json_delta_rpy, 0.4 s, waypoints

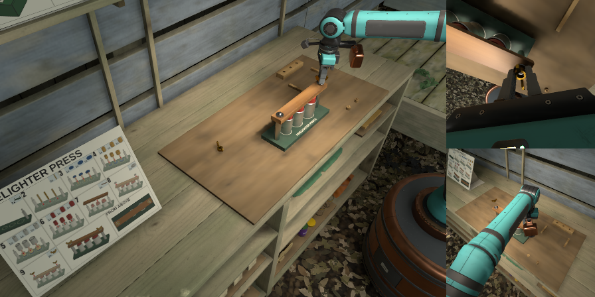R 693 -18 164, 0 1 -100, 36 -93 0, 19. Camera 513 1213 960, 31 -64 -70, -90 -44 0

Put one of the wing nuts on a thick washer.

{"arm": {"position": {"x": 0.8, "y": 0.2, "z": 1.8}, "rotation": {"roll": 0.1, "pitch": 0.1, "yaw": -0.1}, "grip": 0.48}}
